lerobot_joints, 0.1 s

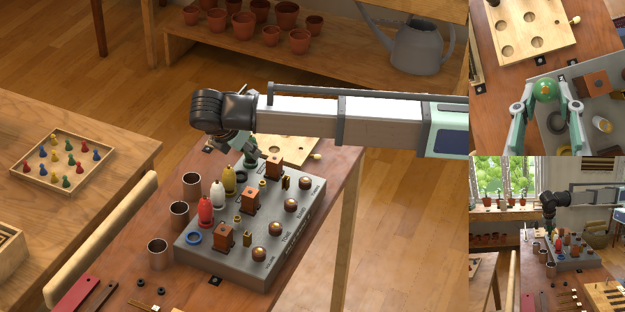R joints -20 90 142 144 -30 -109 120, 718 131 100, -15 -55 -82, -97 26 0, 30. Torso joints 637. Base. Camera 132 1300 1204, 36 -67 -65, -89 -46 -1
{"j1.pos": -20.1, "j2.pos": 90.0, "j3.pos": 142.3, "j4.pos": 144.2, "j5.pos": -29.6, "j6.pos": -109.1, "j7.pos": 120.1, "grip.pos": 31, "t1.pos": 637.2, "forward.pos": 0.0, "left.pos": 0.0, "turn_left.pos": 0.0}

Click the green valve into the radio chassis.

{"j1.pos": -20.1, "j2.pos": 89.1, "j3.pos": 142.4, "j4.pos": 144.3, "j5.pos": -29.4, "j6.pos": -108.4, "j7.pos": 120.6, "grip.pos": 1, "t1.pos": 637.2, "forward.pos": 0.0, "left.pos": 0.0, "turn_left.pos": 0.0}
